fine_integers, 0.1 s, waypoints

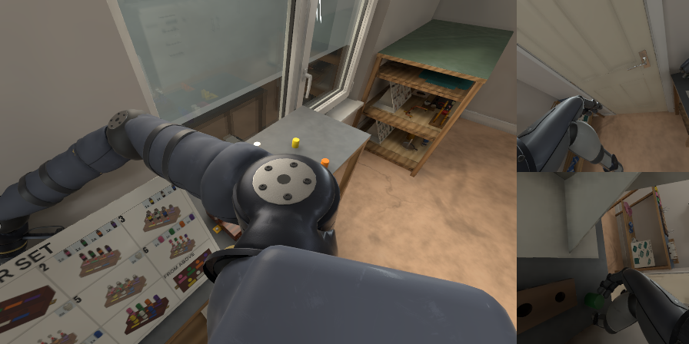R 652 -134 44, 37 -14 -92, -16 97 -21, 31, tips 15 23 124, 24 70 125, 6 69 125, -10 40 66, -21 39 60. L 441 320 475, 0 0 -100, -100 0 0, 96, tips 15 12 123, 21 -106 124, 4 -106 125, -13 -107 122, -28 -104 102. Base. Head -77 46. Camera 68 -78 623, 15 -68 -72, -97 -22 0
65169,-13367,4366,-2723,27520,-2495,3139,1498,2311,12415,2382,7008,12505,618,6891,12511,-971,3987,6605,-2138,3867,5983,44052,32016,47504,22210,-22204,-5,9600,1509,1202,12308,2107,-10567,12423,401,-10621,12530,-1251,-10691,12154,-2811,-10439,10221,0,0,0,-13453,8039

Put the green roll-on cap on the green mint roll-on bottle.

65235,-13274,2994,-2643,27568,-2496,2188,1500,2804,12417,2383,6501,12507,618,6255,12516,-977,3989,6604,-2117,3862,5988,44086,31976,47445,22210,-22211,-4,9600,1509,1202,12308,2107,-10566,12423,401,-10620,12530,-1251,-10690,12154,-2811,-10438,10221,2,0,0,-13437,8038
